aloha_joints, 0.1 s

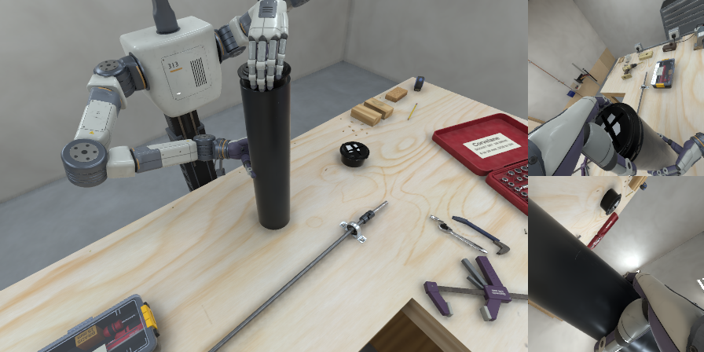R joints 80 36 -108 119 -36 -53 20, 578 0 251, 100 0 7, 0 100 -2, 96, tips 17 -13 122, 23 111 120, 5 110 124, -11 110 120, -27 109 99. L joints 128 24 -94 78 116 -67 11, 568 3 524, 3 -7 -100, -68 73 -7, 96, tips 16 10 123, 21 -113 119, 4 -112 124, -12 -110 120, -28 -105 102. Torso joints 811. Base. Camera 1048 -344 801, -58 39 -71, 61 79 -6
[2.228, 0.423, -1.649, 1.356, 2.024, -1.172, 0.186, 1.00, 0.016, 0.010, 0.123, 0.021, -0.113, 0.119, 0.004, -0.112, 0.124, -0.012, -0.110, 0.120, -0.028, -0.105, 0.102, 1.390, 0.624, -1.893, 2.080, -0.633, -0.933, 0.349, 1.00, 0.017, -0.013, 0.122, 0.023, 0.111, 0.120, 0.005, 0.110, 0.124, -0.011, 0.110, 0.120, -0.027, 0.109, 0.099, 0.811, 0.000, 0.000, 0.000]

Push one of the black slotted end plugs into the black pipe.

[2.217, 0.438, -1.653, 1.390, 2.007, -1.152, 0.202, 0.96, 0.010, -0.009, 0.125, 0.019, -0.101, 0.123, 0.006, -0.095, 0.127, -0.011, -0.101, 0.123, -0.028, -0.105, 0.102, 1.391, 0.624, -1.892, 2.085, -0.631, -0.937, 0.346, 0.98, 0.009, 0.017, 0.124, 0.023, 0.095, 0.124, 0.005, 0.091, 0.126, -0.011, 0.096, 0.124, -0.027, 0.108, 0.100, 0.812, 0.000, 0.000, 0.000]
